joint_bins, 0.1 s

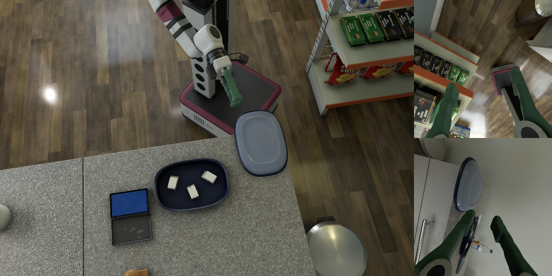R joints -47 10 107 -112 -23 43, 259 -361 74, 84 -50 -23, 19 -13 97, 33. L joints 53 6 62 11 -112 13, 561 212 127, 0 0 -100, 0 -100 0, 100. Torso joints 856. Camera 540 -813 997, -27 30 -91, 80 60 -4

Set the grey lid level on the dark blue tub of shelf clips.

130 134 115 95 122 164 114 128 128 128 128 128 128 255 128
